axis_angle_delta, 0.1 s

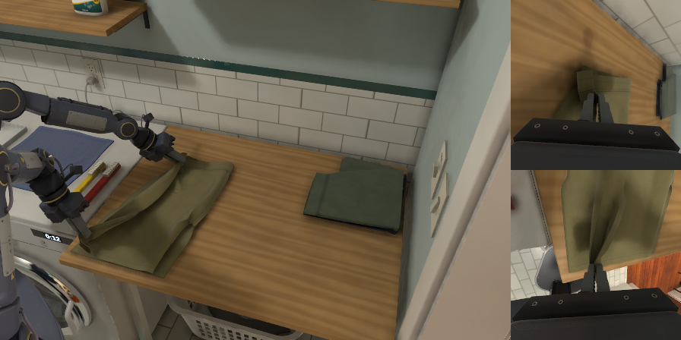R 335 88 69, 17 -29 -94, 48 -81 34, 3. L 709 199 49, 61 -24 -75, 42 -70 57, 8. Base. Camera 157 -798 927, 51 58 -64, 75 -67 -1

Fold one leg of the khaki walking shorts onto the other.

right position: 0.0 0.1 -0.2; rotation: -0.36 0.58 0.73 0.3; gripper: 0.6
left position: 0.0 0.1 -0.2; rotation: -0.88 -0.45 -0.14 0.3; gripper: 0.7
base: 0.0 0.0 0.0
